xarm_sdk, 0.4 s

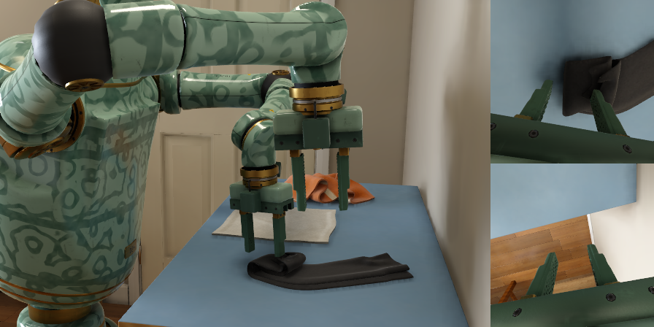R 548 -283 1010, 8 0 -100, 100 -1 8, 43. L 430 -16 841, 8 -3 -100, 91 -40 9, 55. Base. Camera 591 -1036 1217, -19 96 -21, 98 19 1
right.set_servo_cartesian([548.4, -283.4, 1010.3, 175.2, 0.2, 89.6])
right.set_gripper_position(335)
left.set_servo_cartesian([429.6, -15.9, 841.0, 175.1, -0.5, 66.1])
left.set_gripper_position(428)
base.move(0.0, 0.0, 0.0)

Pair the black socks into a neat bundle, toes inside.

right.set_servo_cartesian([548.1, -283.5, 1010.4, 175.2, 0.2, 89.6])
left.set_servo_cartesian([430.0, -15.9, 811.9, 174.3, -0.4, 66.5])
base.move(0.0, 0.1, 0.0)
